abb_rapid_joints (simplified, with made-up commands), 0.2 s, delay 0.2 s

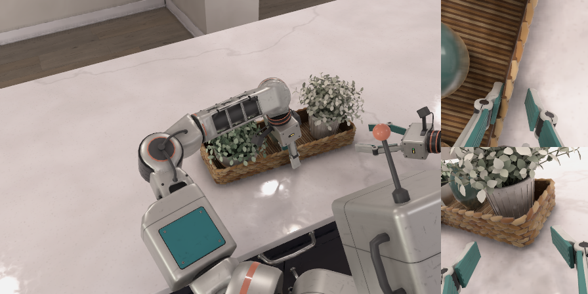R joints 101 9 -66 52 -77 55 -67, 822 110 52, 23 91 -34, 97 -25 0, 100. L joints -35 131 64 91 140 -89 18, 685 310 35, 20 -20 -96, -71 -70 -1, 33. Torso joints 141. Camera -266 152 943, 69 28 -67, 34 -94 -4
T_ROB_R: MoveAbsJ [101.5,8.9,-66.1,52.5,-77.1,55.2,-66.8], v10, fine, tool0;
T_ROB_R: g_MoveTo 99.6;
T_ROB_L: MoveAbsJ [-34.6,131.3,64.2,91.4,139.6,-88.6,18.3], v10, fine, tool0;
T_ROB_L: g_MoveTo 33.2;
Set_torso [140.8];

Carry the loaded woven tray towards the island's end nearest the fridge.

T_ROB_R: MoveAbsJ [101.2,3.3,-66.9,47.3,-78.2,51.1,-64.6], v150, fine, tool0;
T_ROB_L: MoveAbsJ [-36.5,132.0,64.9,88.8,139.8,-88.5,13.9], v60, fine, tool0;
T_ROB_L: g_MoveTo 32.5;
